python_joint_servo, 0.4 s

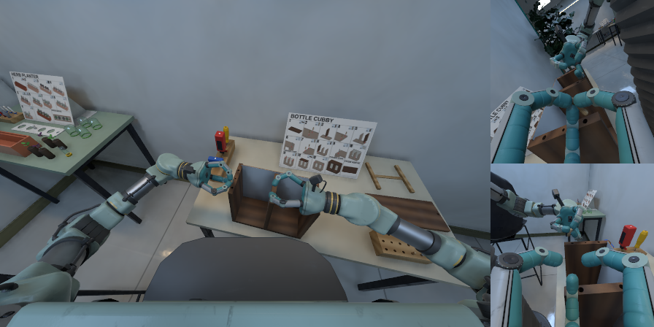R joints 17 59 -43 133 -85 21 -114, 369 -79 296, 32 93 -15, 79 -35 -49, 30, tips 0 -23 133, 20 11 133, -20 12 133. L joints 35 38 -46 94 -65 80 162, 410 42 288, -26 -97 0, -97 26 0, 4, tips 0 11 132, 9 -4 131, -9 -4 132. Torso joints 437. Base. Head 0 49. Camera 103 0 729, 66 0 -75, 0 -100 0
right.servo_j([0.289, 1.037, -0.755, 2.314, -1.482, 0.374, -1.985])
right.gripper.move(0.030)
right.move_thumb(0.000, -0.023, 0.133)
right.move_index(0.020, 0.011, 0.133)
right.move_middle(-0.020, 0.012, 0.133)
left.servo_j([0.619, 0.656, -0.806, 1.633, -1.134, 1.391, 2.834])
left.gripper.move(0.004)
left.move_thumb(0.000, 0.011, 0.132)
left.move_index(0.009, -0.004, 0.131)
left.move_middle(-0.009, -0.004, 0.132)
torso.move(0.437)
base.move(0.000, 0.000, 0.000)
head.move(0.001, 0.851)

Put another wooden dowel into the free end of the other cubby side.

right.servo_j([0.290, 1.037, -0.756, 2.315, -1.484, 0.373, -1.982])
right.move_index(0.019, 0.011, 0.133)
right.move_middle(-0.019, 0.012, 0.133)
left.servo_j([0.563, 0.681, -0.766, 1.705, -1.119, 1.272, 2.868])
left.gripper.move(0.000)
left.move_thumb(0.000, -0.001, 0.123)
left.move_index(0.000, 0.006, 0.122)
left.move_middle(0.003, 0.005, 0.120)
